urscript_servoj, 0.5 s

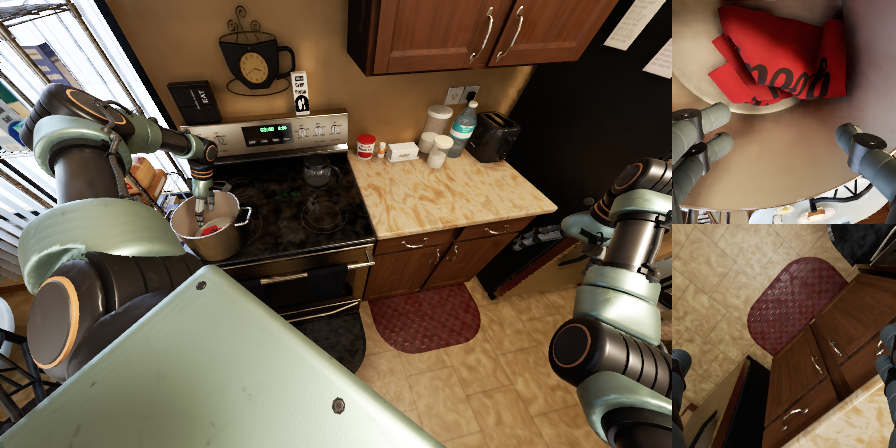R joints 58 0 57 0 -115 -90, 653 -238 1165, 0 0 -100, 0 100 0, 126, tips 0 -75 146, 12 74 147, -12 74 147. L joints -53 108 65 114 -66 21, 284 713 1067, -35 10 -93, -69 -70 18, 72, tips 0 45 146, 12 -44 146, -12 -44 147. Torso joints 887. Head 34 50. Camera 109 38 1645, 53 36 -77, 56 -83 0
servoj([1.0105, -0.0063, 0.9961, -0.0071, -2.0063, -1.5703]) # right
rq_move(0) # right
set_thumb([0.000, -0.075, 0.146]) # right
set_index([0.012, 0.074, 0.147]) # right
set_middle([-0.012, 0.074, 0.147]) # right
servoj([-0.9183, 1.8766, 1.1430, 1.9861, -1.1464, 0.3742]) # left
rq_move(109) # left
set_thumb([0.000, 0.045, 0.146]) # left
set_index([0.012, -0.044, 0.146]) # left
set_middle([-0.012, -0.044, 0.147]) # left
set_torso([0.887])
set_head([0.5993, 0.8808])

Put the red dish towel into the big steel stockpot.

servoj([1.0093, -0.0063, 0.9992, -0.0071, -2.0080, -1.5702]) # right
servoj([-0.7984, 1.9490, 1.0604, 1.9661, -1.4659, 0.3288]) # left
set_index([0.012, -0.045, 0.146]) # left
